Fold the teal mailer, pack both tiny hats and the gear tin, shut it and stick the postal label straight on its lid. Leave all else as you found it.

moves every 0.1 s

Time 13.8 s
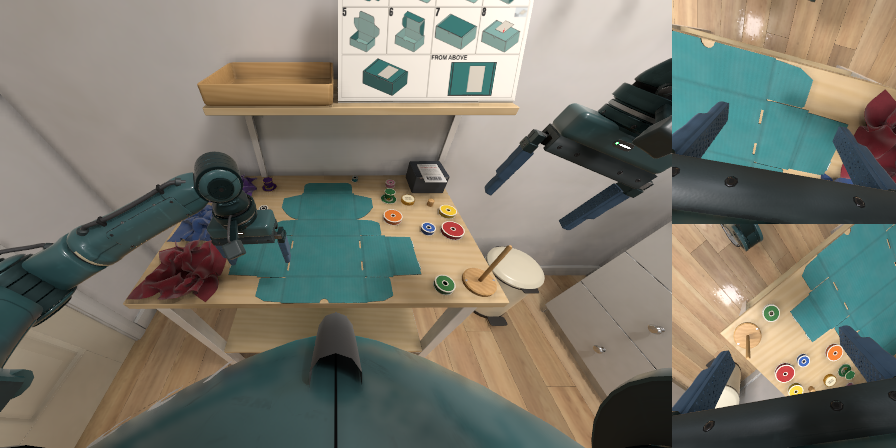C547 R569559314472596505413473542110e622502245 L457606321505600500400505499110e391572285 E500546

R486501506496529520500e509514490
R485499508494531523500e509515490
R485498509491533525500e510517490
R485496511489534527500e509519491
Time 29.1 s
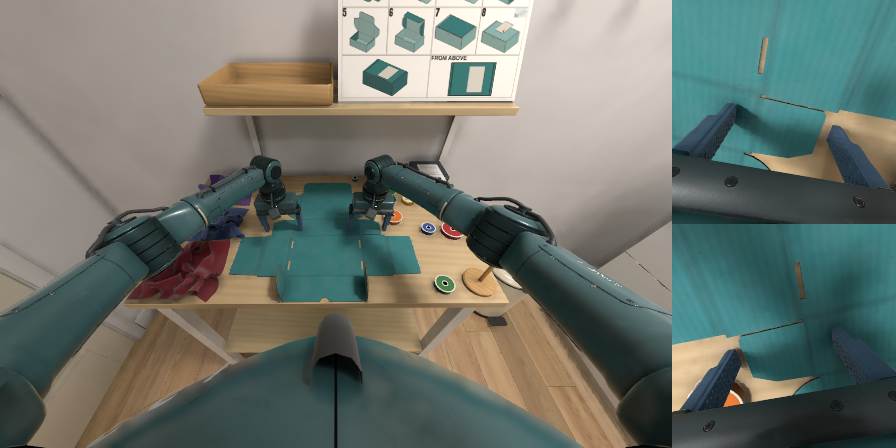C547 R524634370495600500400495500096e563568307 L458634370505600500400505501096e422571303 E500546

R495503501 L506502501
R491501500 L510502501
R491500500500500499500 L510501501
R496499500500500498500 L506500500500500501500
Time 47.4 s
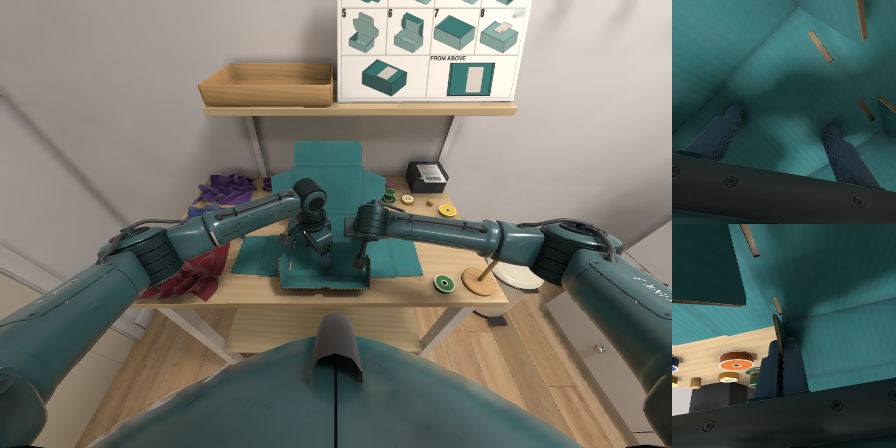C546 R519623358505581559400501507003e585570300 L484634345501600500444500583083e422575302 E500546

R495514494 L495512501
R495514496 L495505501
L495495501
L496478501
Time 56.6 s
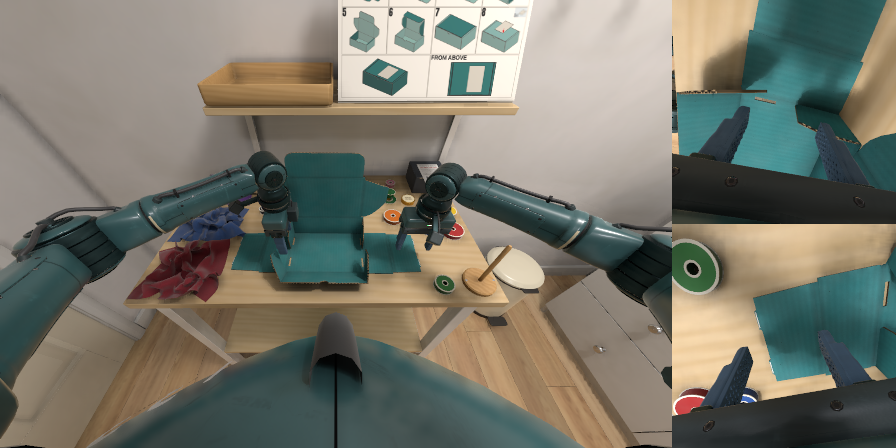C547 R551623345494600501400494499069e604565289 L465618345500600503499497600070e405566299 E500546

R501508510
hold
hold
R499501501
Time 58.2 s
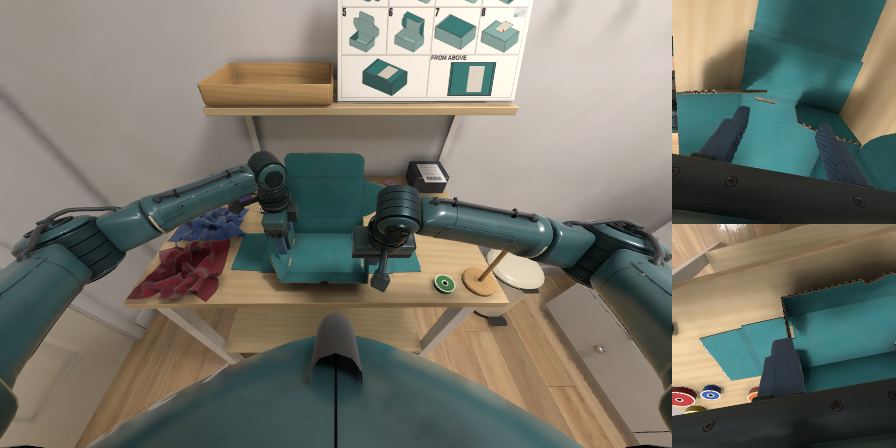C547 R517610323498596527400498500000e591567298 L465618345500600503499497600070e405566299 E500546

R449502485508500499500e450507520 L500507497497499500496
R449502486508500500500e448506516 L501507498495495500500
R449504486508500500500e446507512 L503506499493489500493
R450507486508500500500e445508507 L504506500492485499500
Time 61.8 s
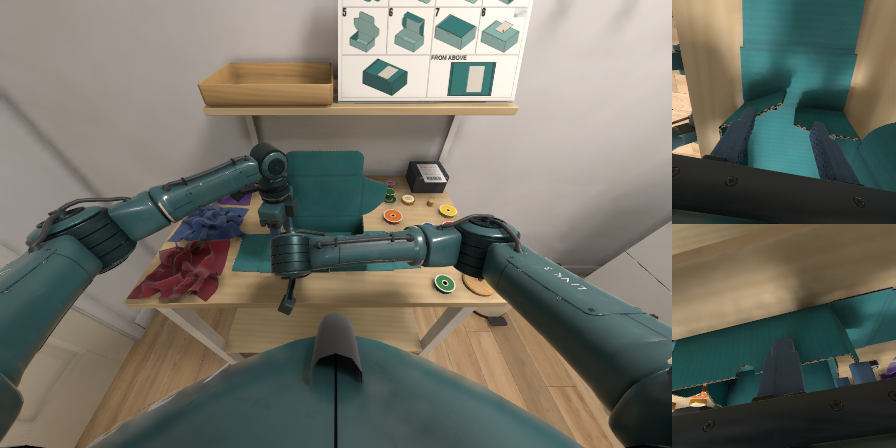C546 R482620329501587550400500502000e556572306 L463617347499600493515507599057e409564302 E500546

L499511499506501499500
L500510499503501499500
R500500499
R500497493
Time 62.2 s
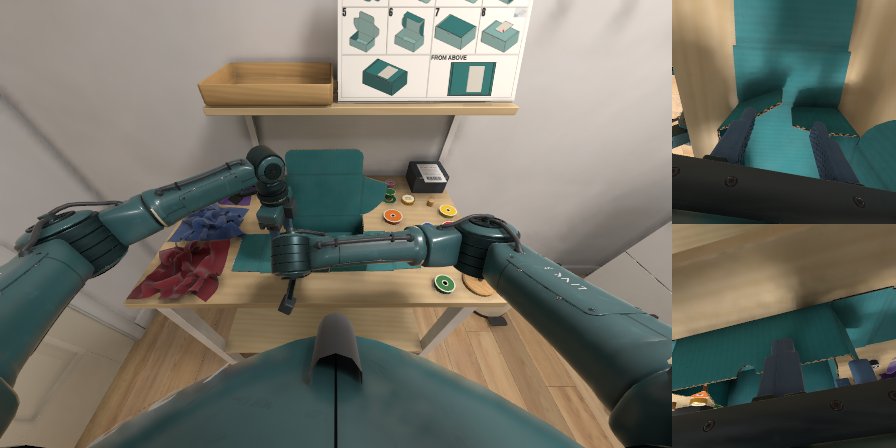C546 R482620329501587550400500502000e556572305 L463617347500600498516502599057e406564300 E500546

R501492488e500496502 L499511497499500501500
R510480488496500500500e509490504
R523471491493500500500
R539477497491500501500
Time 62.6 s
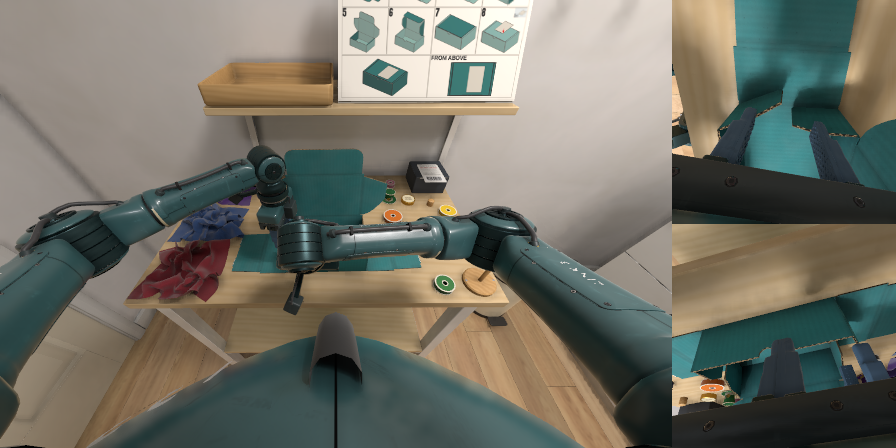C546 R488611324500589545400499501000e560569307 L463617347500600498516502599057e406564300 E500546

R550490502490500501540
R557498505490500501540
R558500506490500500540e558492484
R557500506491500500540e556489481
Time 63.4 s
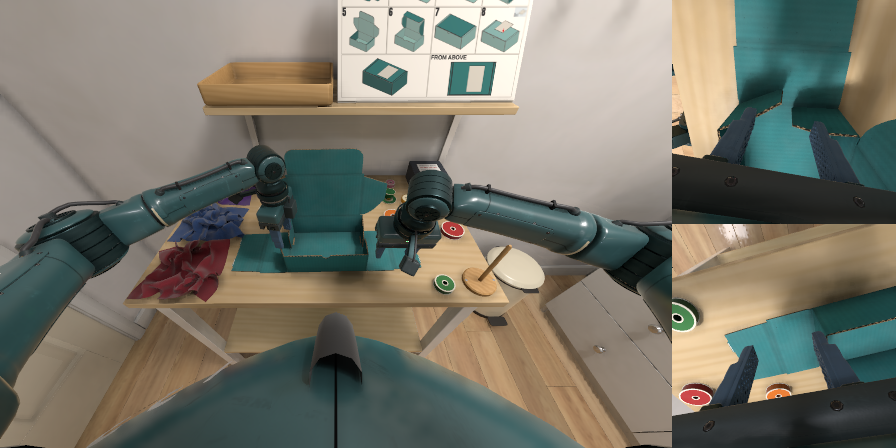C546 R535609328496598520400496501062e603562291 L463617347500600498516502599057e406564300 E500546

R549512520491500500500
R536522530491500500500
R523530537491500500500
R514534541491499500500
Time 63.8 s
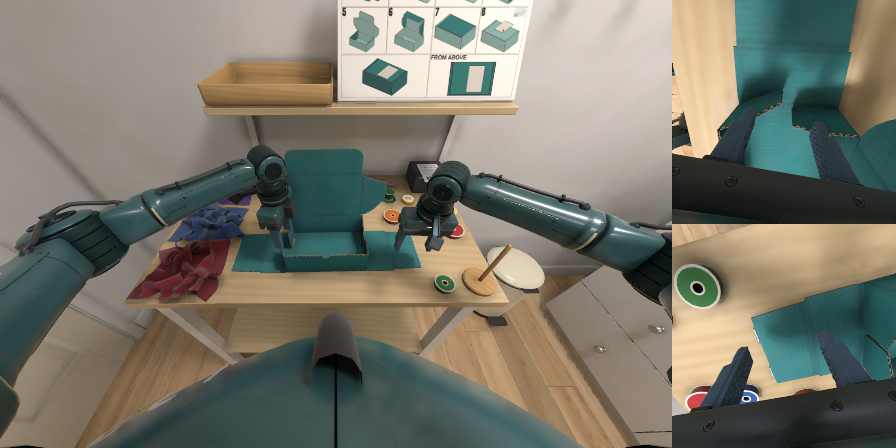C546 R548618340495600506400495502070e608562287 L463617347500600498516502599057e406564300 E500546

R510532540492499500500
R506521527495500500500
R501509511
hold
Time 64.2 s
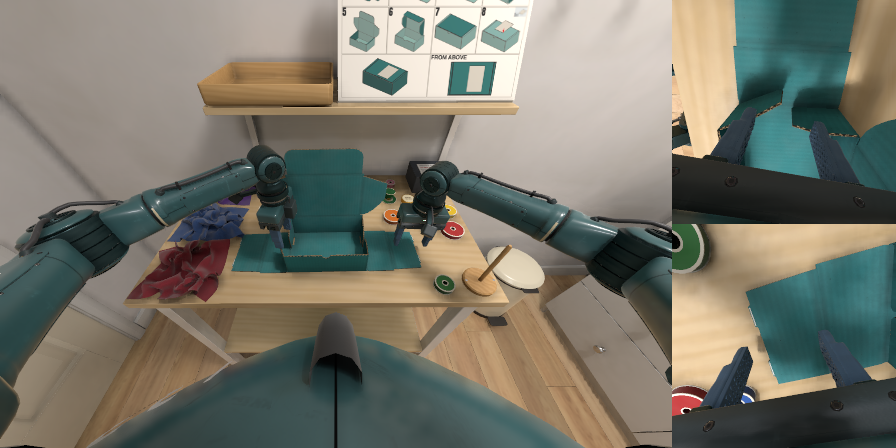C546 R551625349495600500400495502070e601565292 L463617347500600498516502599057e406564300 E500546

hold
R499501500500500500500
hold
R499507503500499500500e498499502
R499520508500497500500
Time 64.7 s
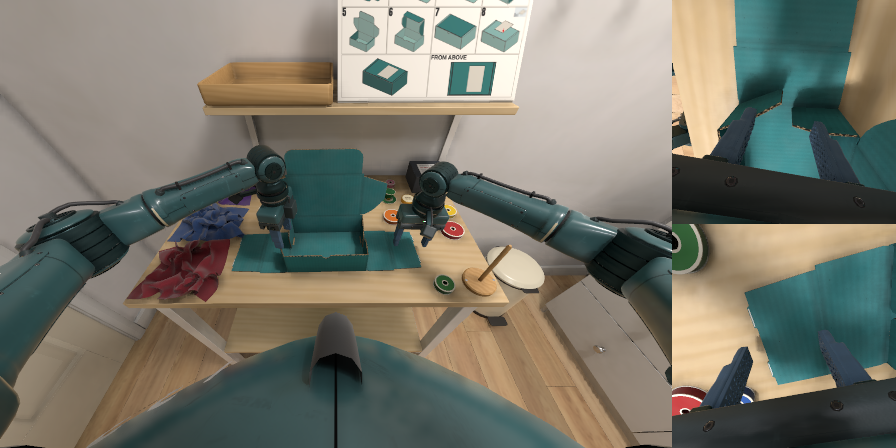C546 R550626349495600500400495501070e601565292 L463617347500600498516502599057e406564300 E500546

R498525509500496500500
R499519506
R499510504
R499506503
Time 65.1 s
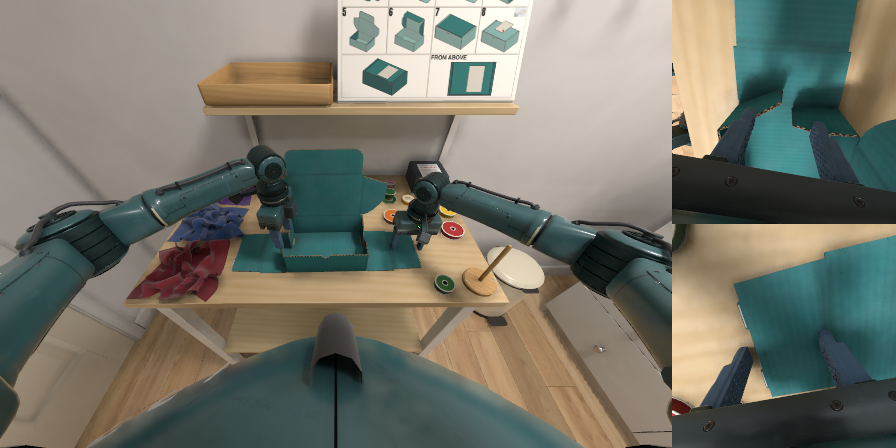C546 R550633352495600500400495498070e598568293 L463617347500600498516502599057e406564300 E500546

R498505502
R495505502500500500500
R492505501
R490505501
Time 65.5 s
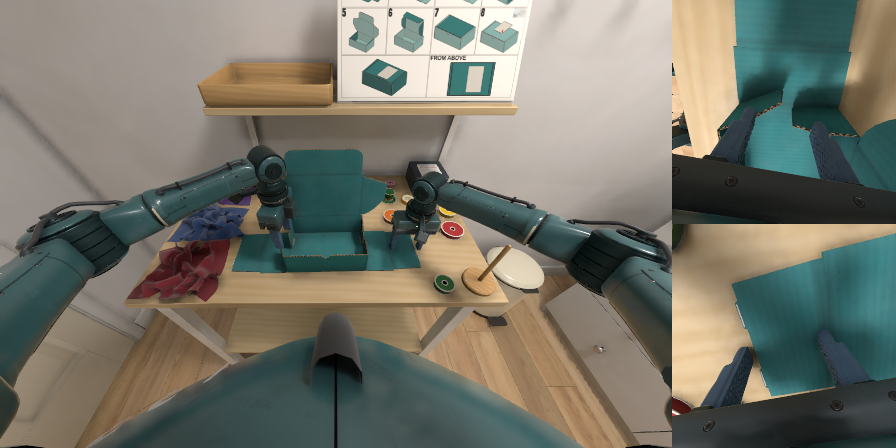C546 R549634352495600500400495498069e597568294 L463617347500600498516502599057e406564300 E500546

R491504500
R493503500500500499500
R495502500500500497500
R495499500500500495500
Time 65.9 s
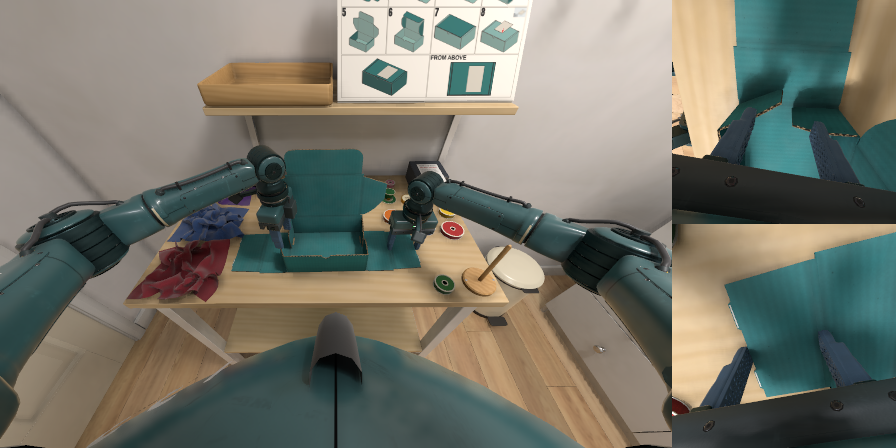C546 R548633352498600500400498498070e595568295 L463617347500600498516502599057e406564300 E500546

R495497500501500492500
R494494500501500488500
R493491500500500484500
R491489500500500482500
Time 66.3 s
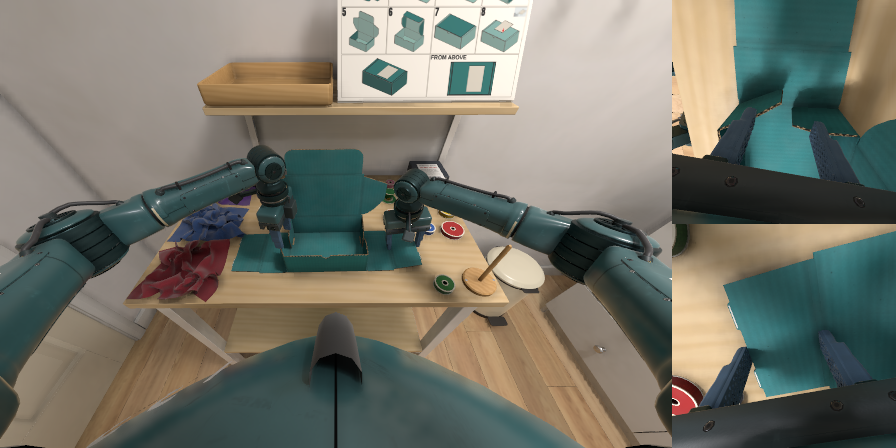C546 R548631352515599500401515498071e590566299 L463617347500600498516502599057e406564300 E500546

R489489500501500482500
R488489500501500482500
R487490500501500483500e469492514
R486492500501500485500
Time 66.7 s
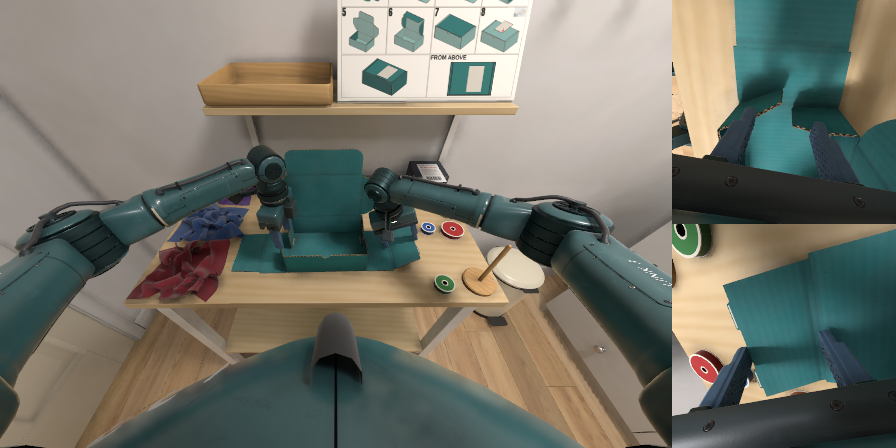C546 R545627352541591501409541499071e579563305 L463617347500600498516502599057e406564300 E500546

R491497500500499493500
R499503500499499507500
R507509500499499517500
R512513500499500521500
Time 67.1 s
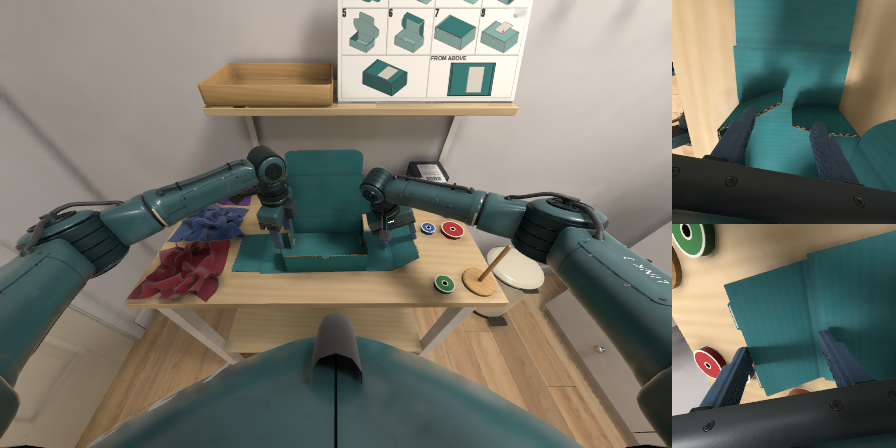C546 R545627352538592501408538498070e580563304 L463617347500600498516502599057e406565300 E500546

R511513500499500519500
R510510501499500515500
R506508501500500512500
R505508501500500511500
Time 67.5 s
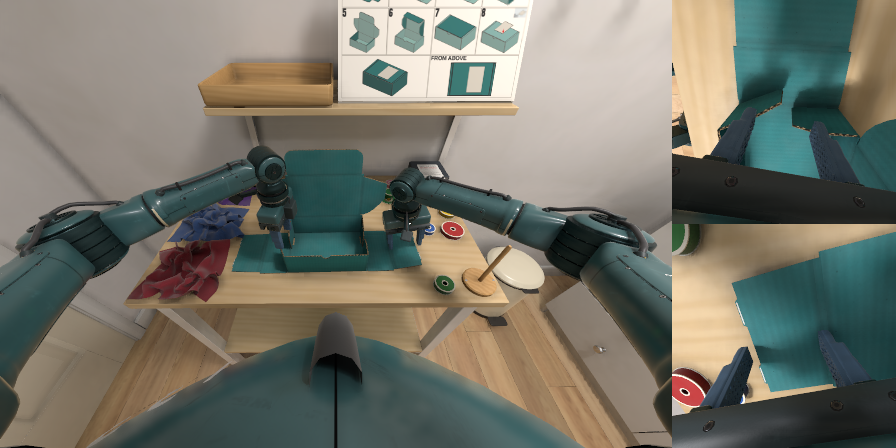C546 R549631352516599500401516498070e591566299 L463617347500600498516502599057e406564300 E500546

R503509501499500513500
R502510500499500516500
R498507500499500517500
R493503500499500514500
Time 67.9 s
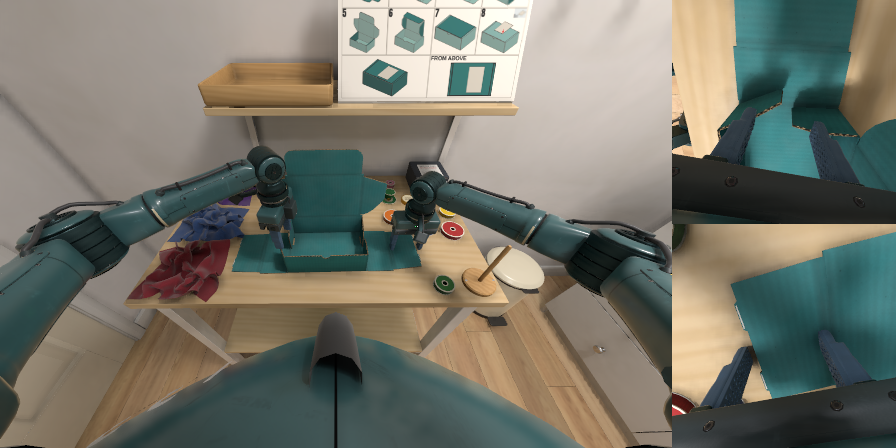C546 R550634352495600500400495498070e597568294 L463617347500600498516502599057e406565300 E500546

R492496500499499514486
R494488500499499517500
R500480500500500519472e519496487
R497474500500500520500
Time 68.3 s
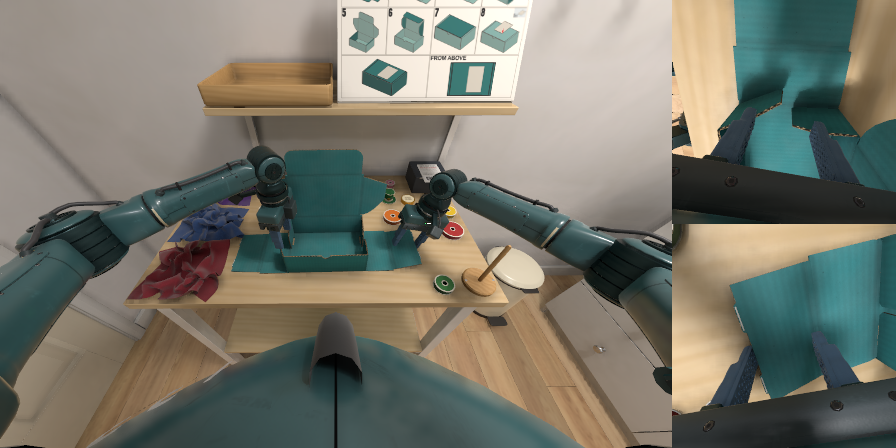C546 R549629352473596500404473498053e602568289 L463617347499600498516502599057e406564300 E500546

R494474499499499520475
R492477499499499520500
R492479500499500517480
R492480500499500512500
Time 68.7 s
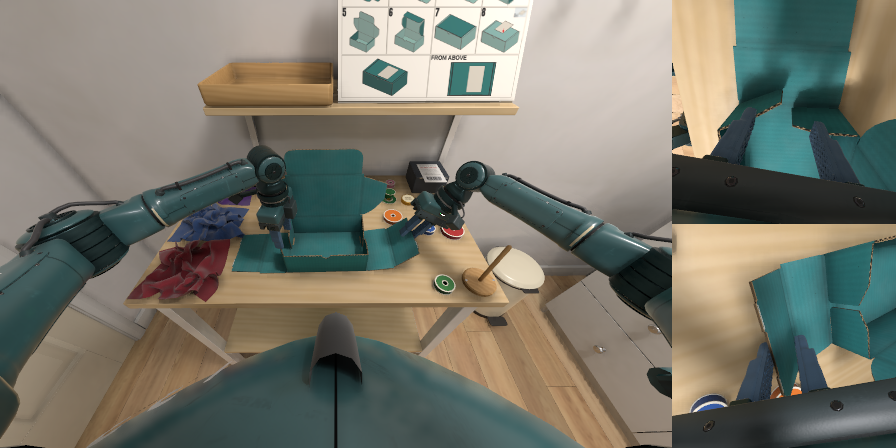C546 R547618352448586499415448498019e607568285 L463617347500600498516502599057e406564300 E500546

R490481500499500506481
R489482500500500500500
R485482501500500494500
R479481501501500488500
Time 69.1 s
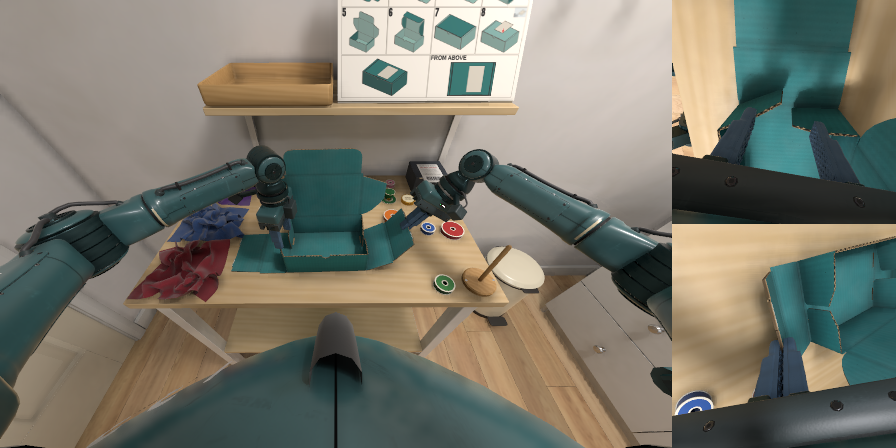C546 R543610352447585499415447499002e606566287 L463617347499600498516502599057e406564300 E500546

R476483501501500486500
R477488500501500487500
R479492500501500489500
R479494500501500490500
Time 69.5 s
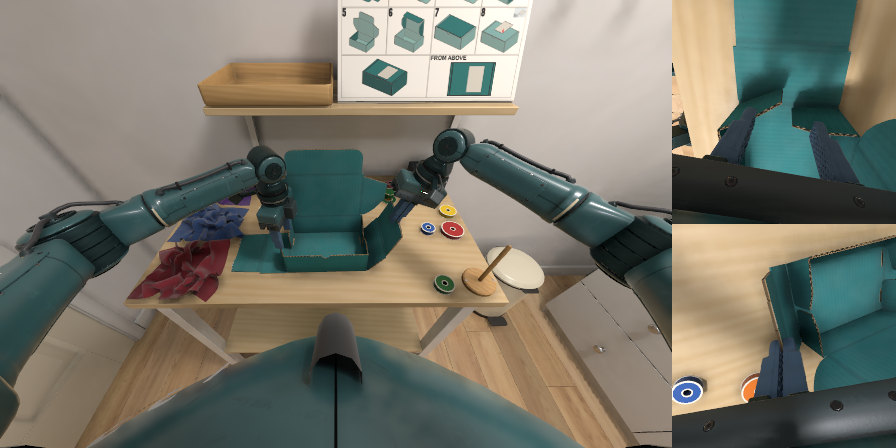C546 R535604352464593499407464499002e600561294 L463617347500600498516502599057e406564300 E500546

R479496500501500490500
R478498501501499490500e480489516
R478499501501500490500e478489516
R478500501501500490500
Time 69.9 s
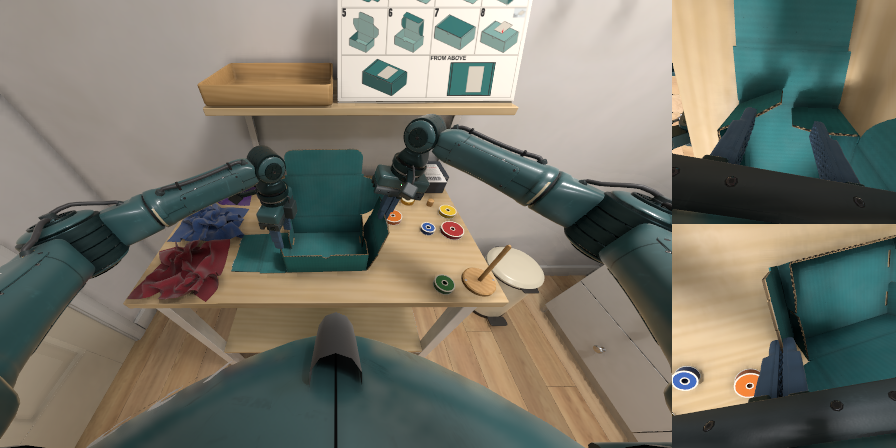C546 R527601351479598499402479498002e592556301 L463617347500600498516502599057e406564300 E500546

R482502501501500492500
hold
hold
R500505501501500500500
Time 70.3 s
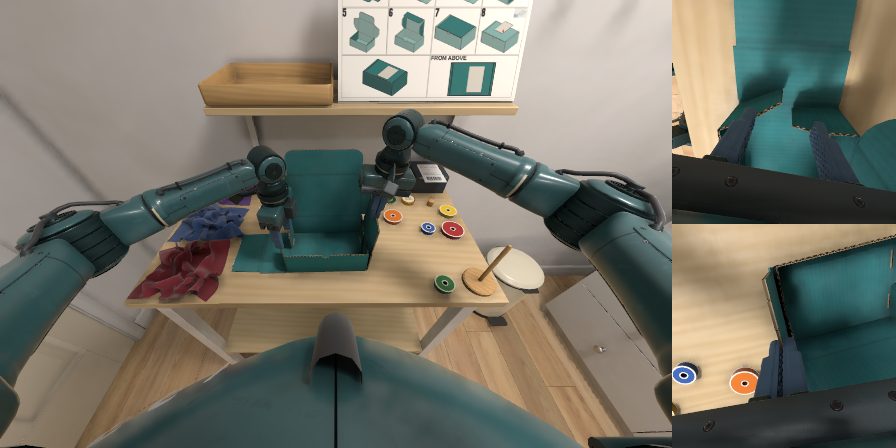C546 R522600351486599499401486498002e586555304 L463617347500600498516502599057e406564300 E500546

hold
hold
hold
R500501501501500502514
R502496501501500505516
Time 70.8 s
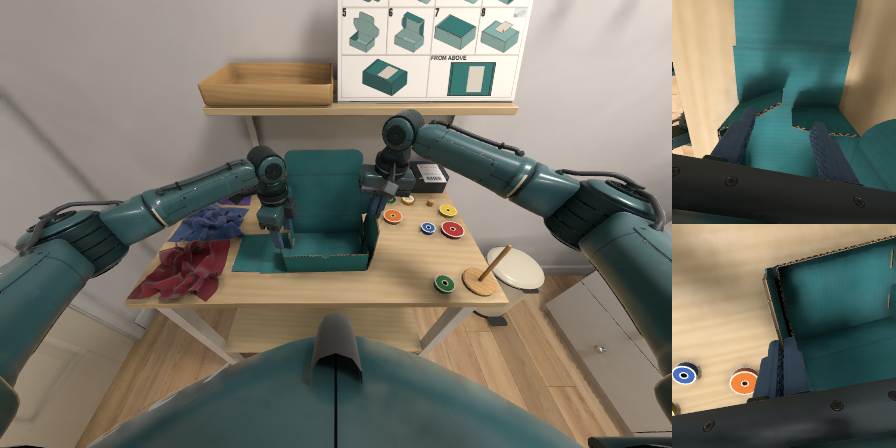C546 R522600351485599499401485498008e587555304 L463617347500600498516502599057e406564300 E500546

R515489502500500509500
R528486502500500512500
R532492502501500512500
R529500502501500511500
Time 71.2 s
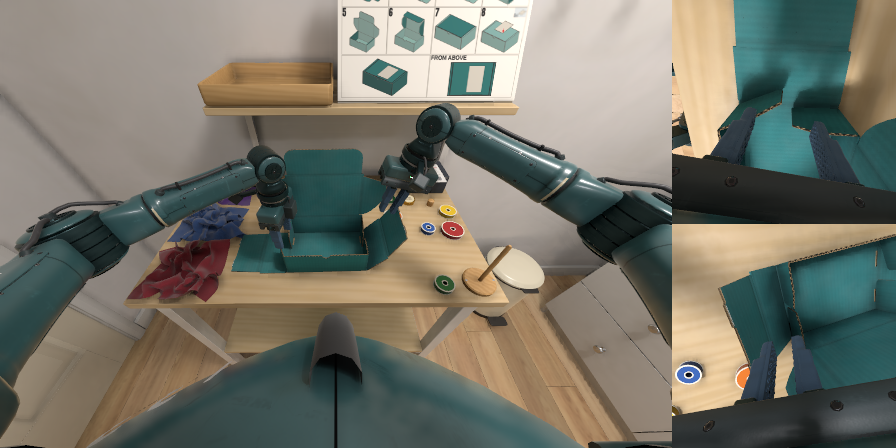C546 R531595351471596500404471498018e597556298 L463617347500600498516502599057e406564300 E500546

R527505502501500510500
R527507502501501510500
R526511501502501510500
R524514501502501509500
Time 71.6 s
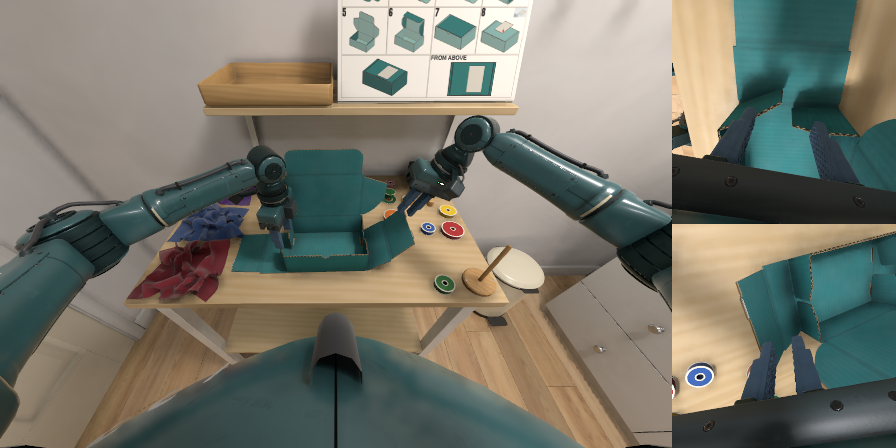C546 R543598352457590503410457498018e607560289 L463617347500600498516502599057e406564300 E500546

R523516501502501509500
R524519501501501510500
R527529501502502512500
R527539502503502513500
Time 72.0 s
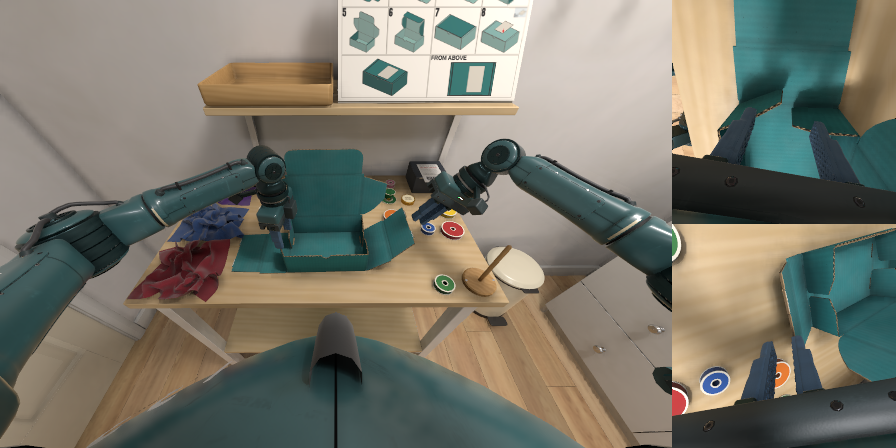C546 R553606352444583507417444498018e613564280 L463617347500600498516502599057e406564300 E500546

R519545501503502511500
R507542501502502508504e500515490
R490531500501502505500
R477517500502502502508
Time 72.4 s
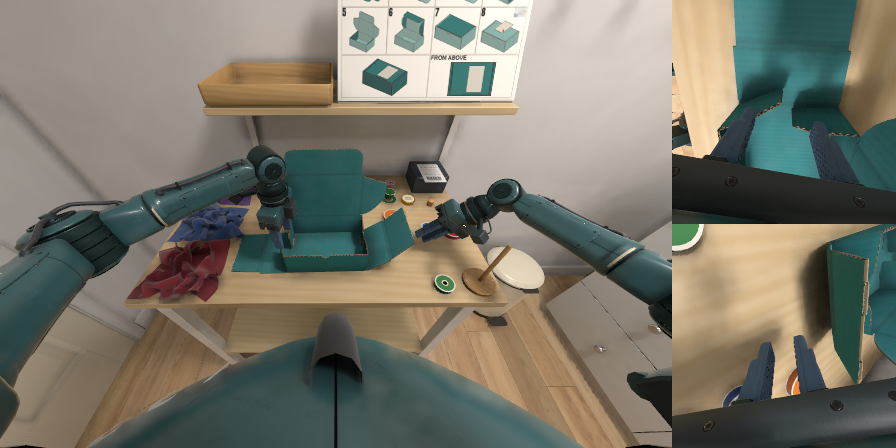C546 R557622352435575511425434499022e614571275 L463617347500600498516502599057e406564300 E500546

R470500499502502500500
R470486500502502500512
R472480500503503500500
R473482500504503501516
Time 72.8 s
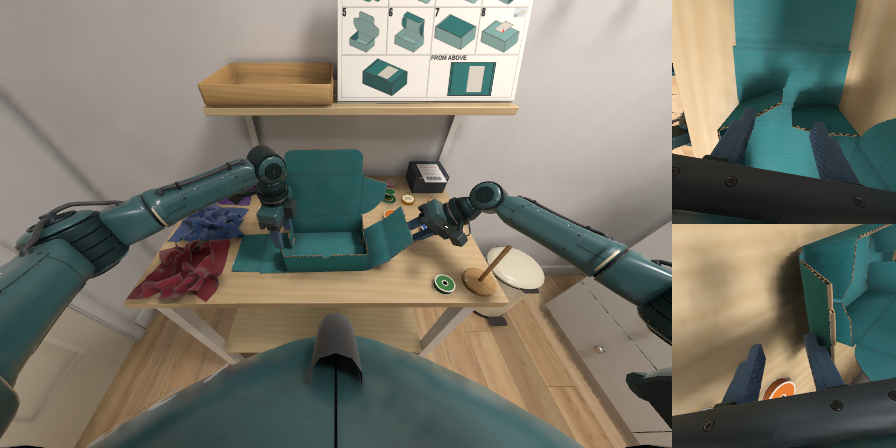C546 R544619352435574516425434499042e613572276 L463617347500600498516502599057e406564300 E500546

R473487500505504503500
R472494500505504504515
R470500499505505506500
R468504499506506506496
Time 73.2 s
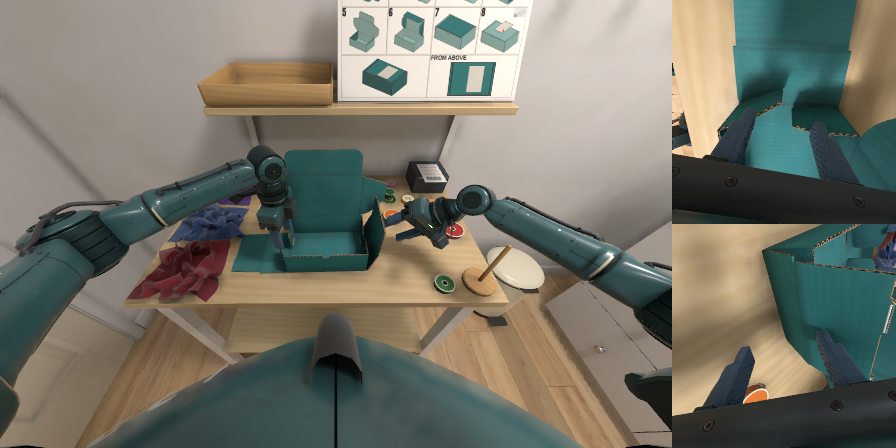C546 R533615351433569526428431498065e612573276 L463617347500600498516502599057e406564300 E500546

R467505499506506502500
R467503499506506496500e490503510
R470501500506505490500e487499516
R474500499506503486500
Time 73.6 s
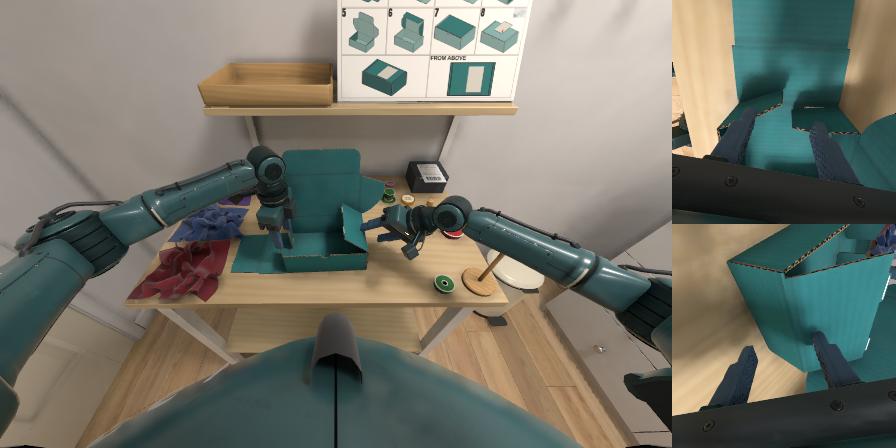C546 R521616351438569538425434499059e608575279 L463617347499600498516502599057e406564300 E500546

R478503499505503483500 L500511498
R485506500504503481497
R491510501504502480500
R496512502504502480500
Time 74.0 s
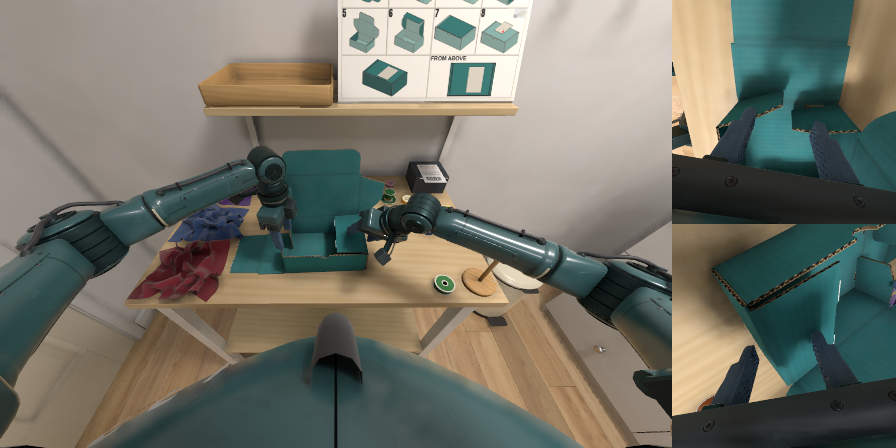C546 R514618351459579544411455498056e600576287 L463617347500600498517502599057e406565300 E500546

R498513502505502481500
R499514501504502481489
R502515501503501482500
R503516501501500483484e483498513
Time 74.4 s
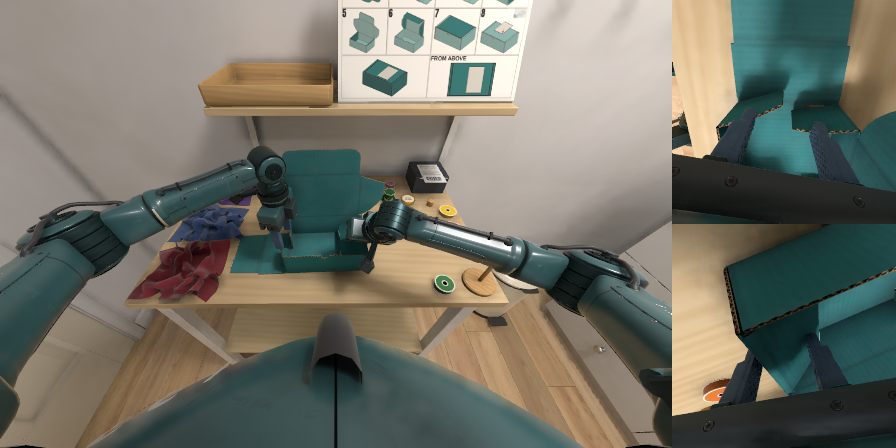C546 R514623351481585550402480498045e592577292 L463617347500600498517502599057e406565300 E500546

R505517502500500487500
R504516501499500492482
R505514501499500494500
R504510500499499496485
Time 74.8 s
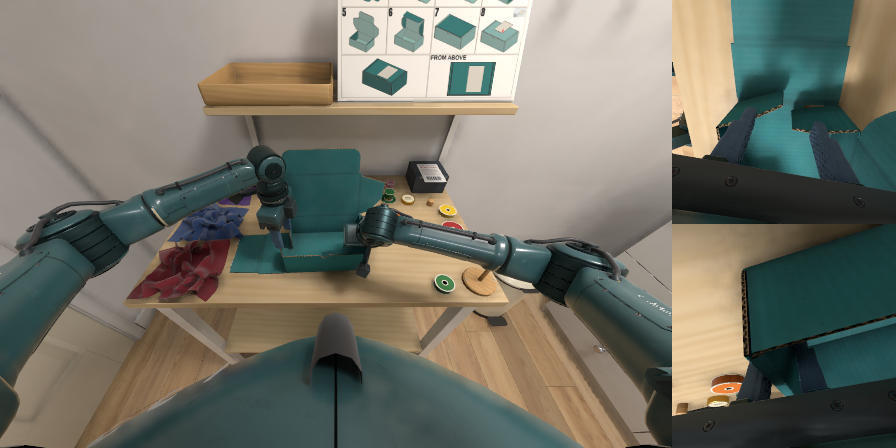C546 R516626351494586551400494498023e588576295 L463617347500600498516502599057e406564300 E500546

R507511500499500495500
R509511501498500494500
R510512501
R510512501
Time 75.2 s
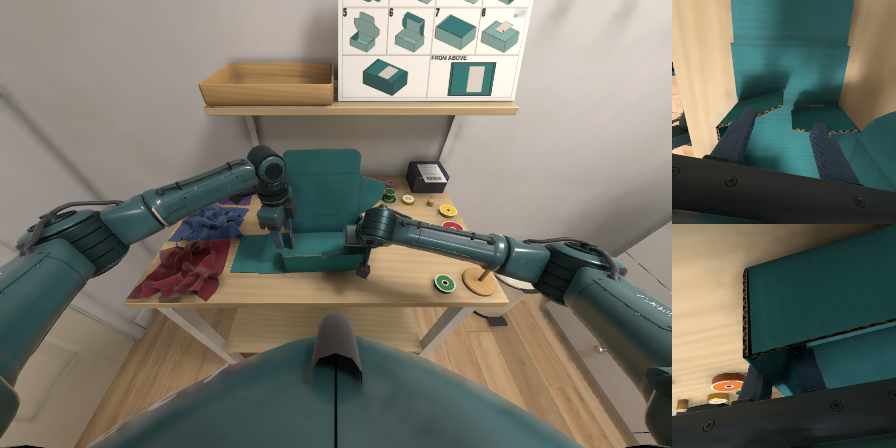C546 R517626351495586552400495498022e588576295 L463617347500600498516502599057e407564300 E500546

hold
hold
R510512501
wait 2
R510507502498499495514
R509504503
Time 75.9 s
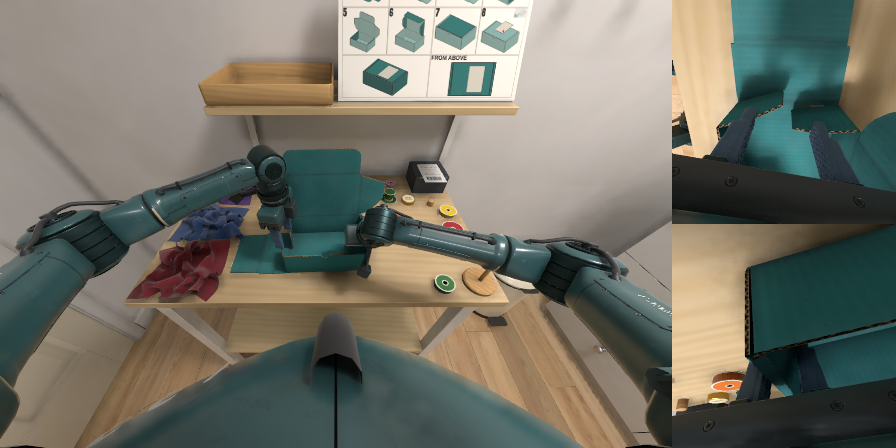C546 R517626351496586551400497497031e588576295 L463617347500600498516502599057e407564300 E500546

hold
R503504502
hold
R503504502499500498500
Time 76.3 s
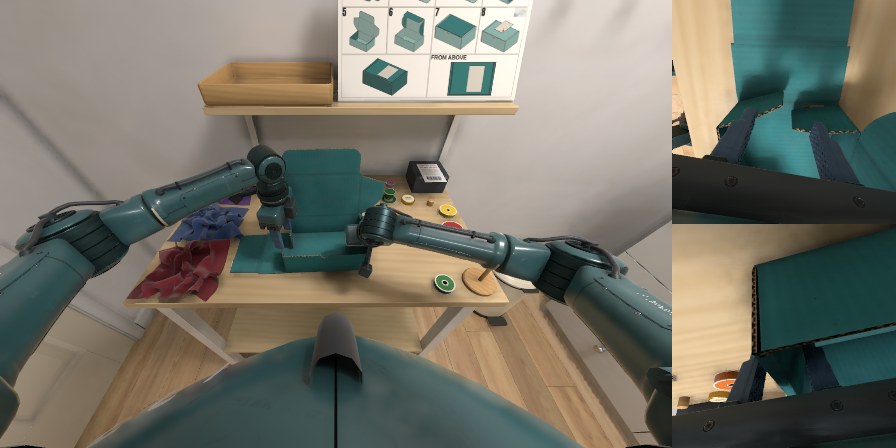C546 R518626351497586551400499497036e588576296 L463617347500600498516502599057e406564300 E500546

hold
R503504502499500499464
hold
hold
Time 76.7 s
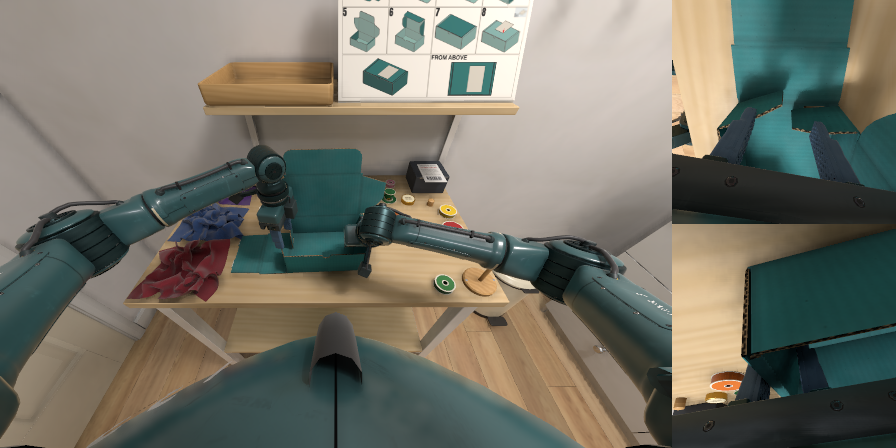C546 R517626351497586550400498496023e588576296 L464617347500600498516502599057e406564300 E500546

hold
hold
hold
R503506501500500496500
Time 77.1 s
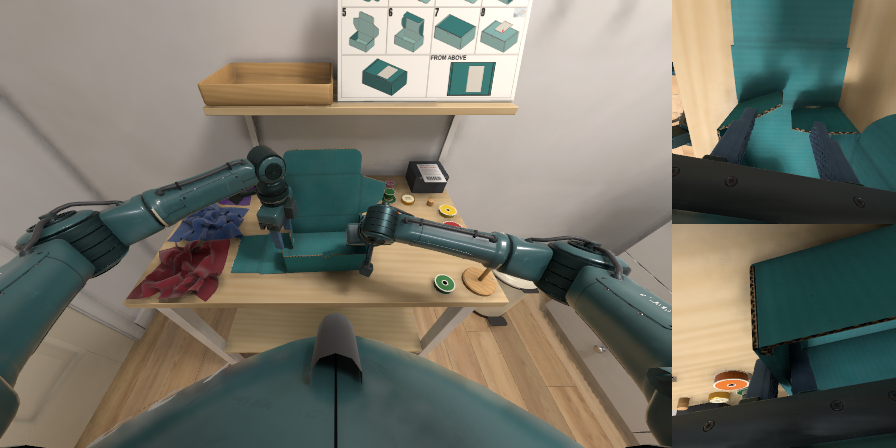C546 R518626352497586550400498497009e588576295 L463617347500600498516502599057e406564300 E500546

R502506501
hold
hold
R500512501500500500497
R500518501
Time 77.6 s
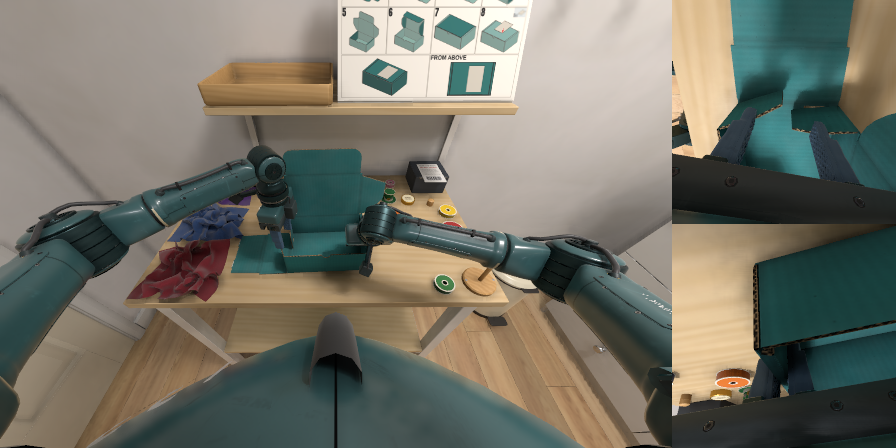C546 R518626352498586550400500497009e588575296 L463617347500600498516502599057e406565300 E500546

R500524501
R500529501499500500504
R500534501
R500534500
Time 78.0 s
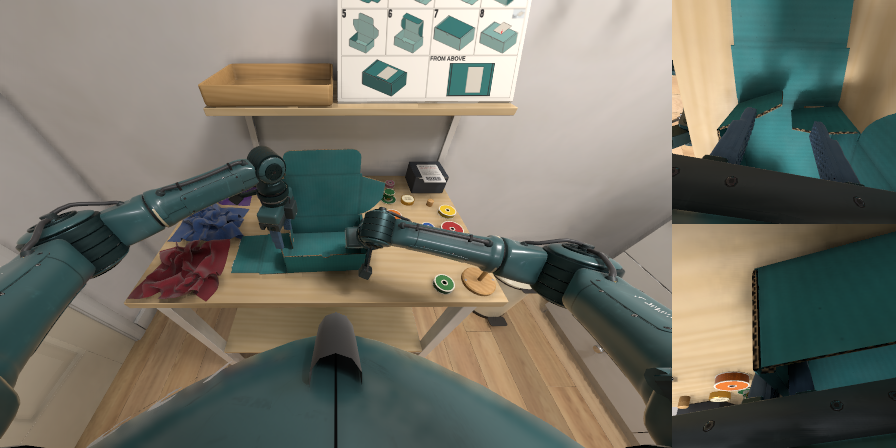C546 R518629353498585552400500497009e587577296 L463617348500600498516502599057e406565301 E500546

R500531499
R500528499496500499504
R500526499497500500500
R500526500
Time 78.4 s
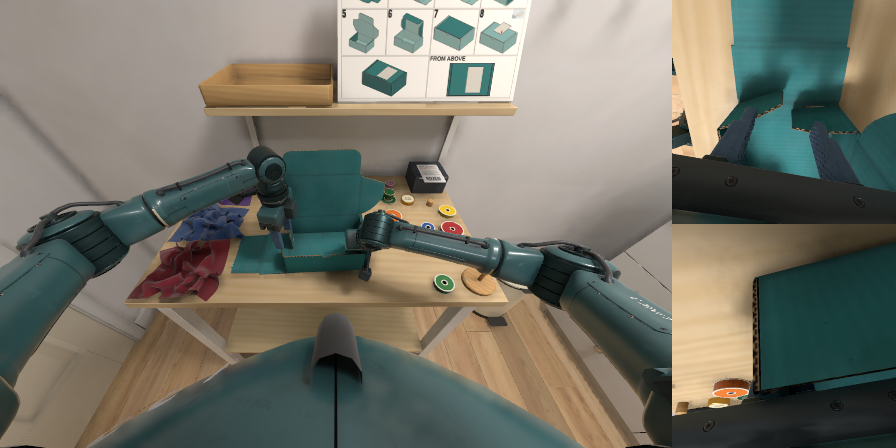C546 R518631353498586551400500497009e587578296 L463617348500600498516502599057e406565301 E500546

hold
R500523500 L499510499
R501515500e500501499 L499504499
R501506500 L499496499
R500503500 L499484498
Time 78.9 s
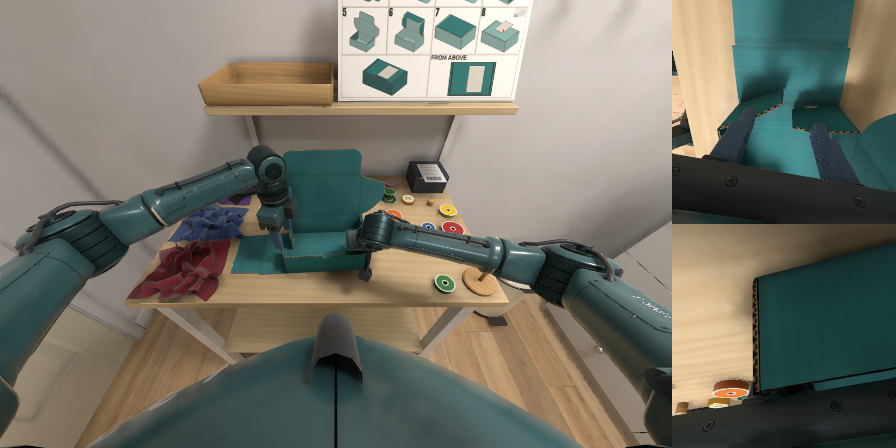C547 R519631352498586551400500497009e588577295 L463616346499600497516503599058e406564300 E500546

R501503499 L499473497500499500493
R506503494499501500500 L499479495501492500500
R511503489 L498492492500484500493
R515503486499501500500 L498501490500480500500
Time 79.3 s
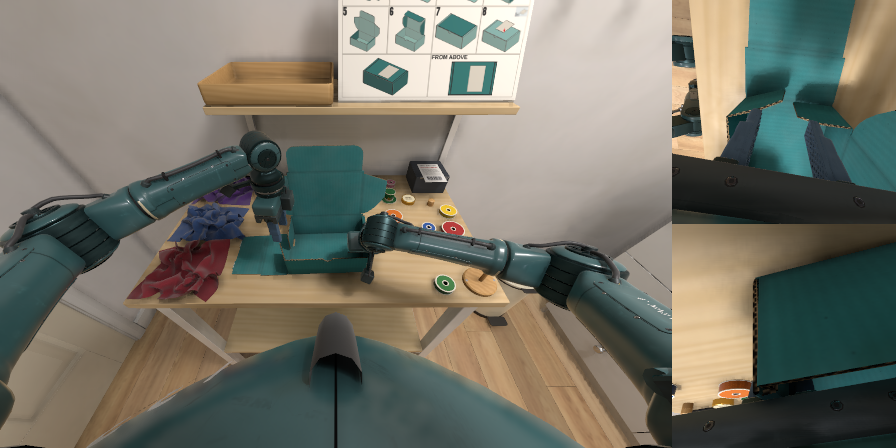C547 R520631349499586550400500497009e590577293 L463609344500600498505502600045e404562300 E500546

R514504487 L497502491500480500493
R509506491 L497501491500480500500
R505508496 L497501491500480500493
L497502491500480500500
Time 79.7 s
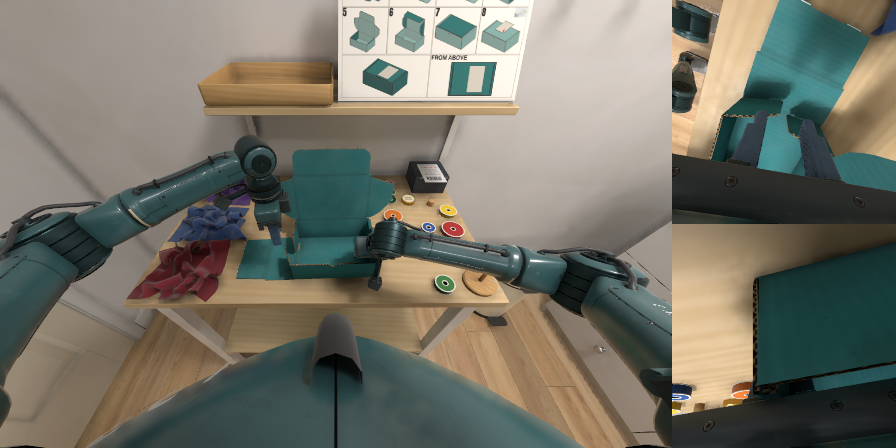C547 R524631346499586551400500498009e593577291 L462609340500600498476502597031e402564297 E500546

L497502491500480500493e493501495
L498503491500480500500
L498504492500480500493
L497506493500480500500
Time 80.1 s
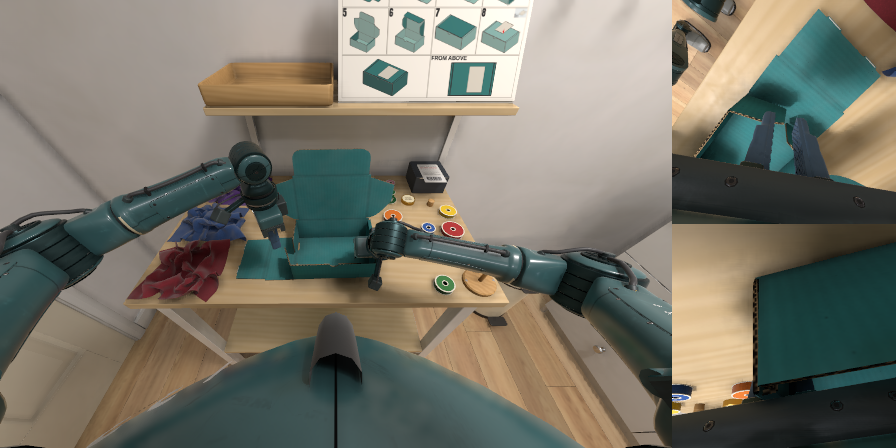C547 R524631346499586551400500498009e593577291 L460610336501600499449502586017e399565295 E500546

L498507494500480500493
L499509496500480500500
L499510497500480500497
L500510499500480501500
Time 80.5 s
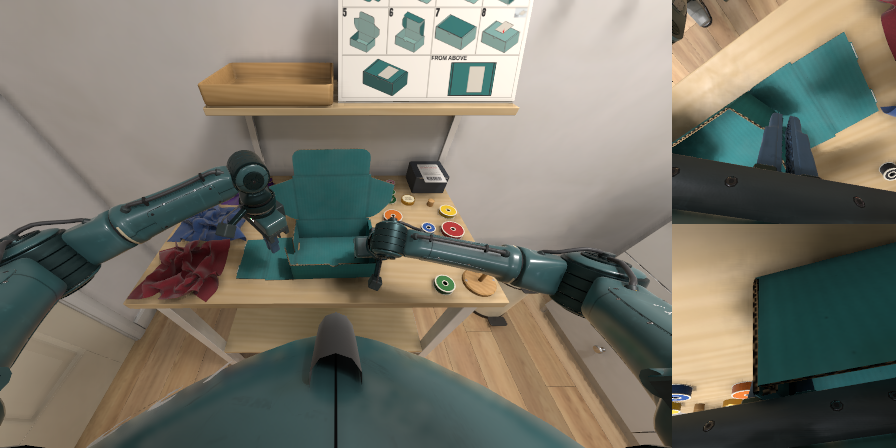C547 R524631346499586550400500498009e593577291 L460613334501600499427501568004e398568293 E500546

L500511500500480501497
L500511501500480500500
L500511501500480500500
L500510500500480500500
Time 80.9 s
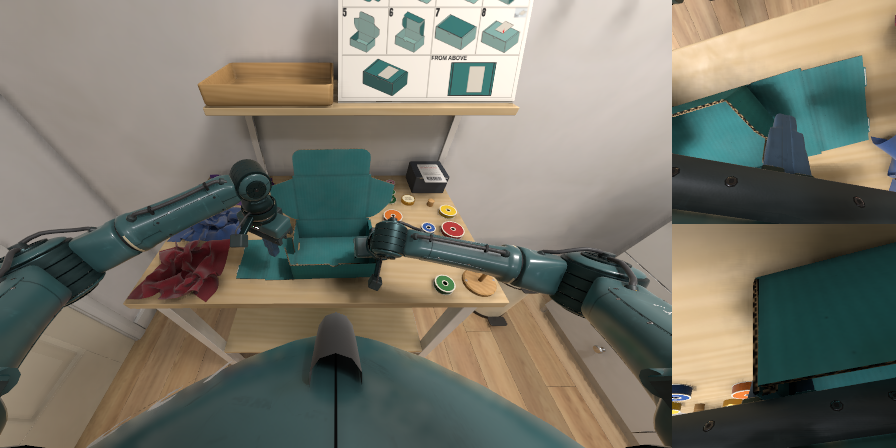C547 R524631346499586550400500498009e593577291 L459617334500600499410501544000e398571292 E500546

L501510500500480500500
L500511500500480500500
L500510501501480500500
L500510501501480500500
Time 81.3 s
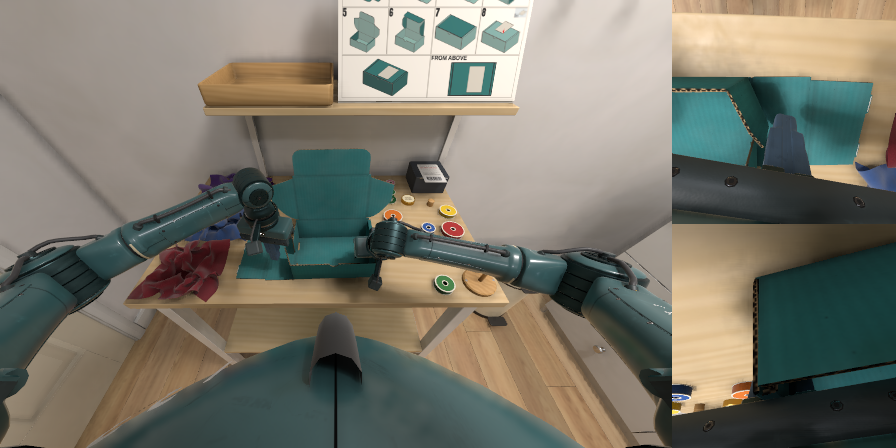C547 R524631346499586550400500498009e593577291 L459622334500600500401500516000e399574291 E500546

L502509501500482500500e503504500
L510507506500488500500e509502506
L518503510
L524500509
